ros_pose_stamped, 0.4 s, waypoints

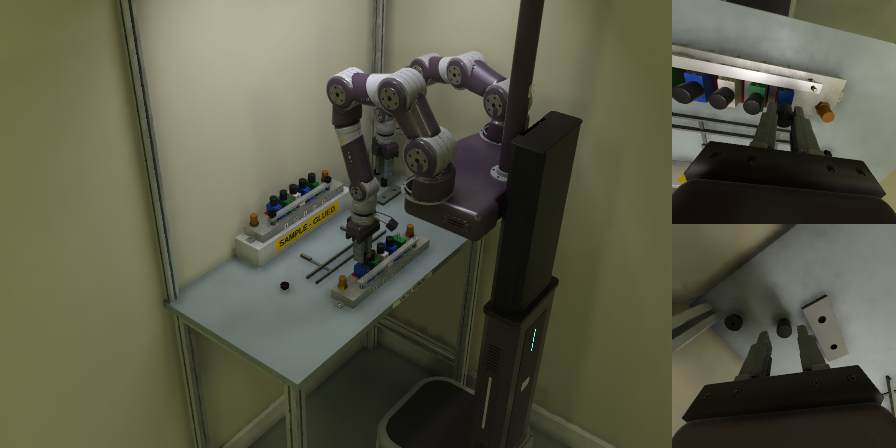R 537 -294 54, -1 1 -100, -94 33 1, 38. L 257 192 105, 0 0 -100, -1 100 0, 22. Base. Camera -790 1575 1382, 53 -64 -56, -77 -64 0
right_pose: {position: {x: 0.5370, y: -0.2939, z: 0.0544}, orientation: {x: 0.579, y: -0.815, z: -0.006, w: 0.001}}
right_gripper: {position: 0.0380}
left_pose: {position: {x: 0.2566, y: 0.1921, z: 0.1052}, orientation: {x: -0.003, y: 1.000, z: 0.000, w: 0.002}}
left_gripper: {position: 0.0224}
base: {forward: 0.0000, left: 0.0000, turn_left: 0.000}

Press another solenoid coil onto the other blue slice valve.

right_pose: {position: {x: 0.5369, y: -0.2944, z: 0.0548}, orientation: {x: 0.585, y: -0.811, z: -0.004, w: 0.001}}
left_pose: {position: {x: 0.2563, y: 0.1923, z: 0.0942}, orientation: {x: -0.003, y: 1.000, z: -0.001, w: 0.005}}
left_gripper: {position: 0.0000}
base: {forward: -0.0002, left: -0.0003, turn_left: 0.000}
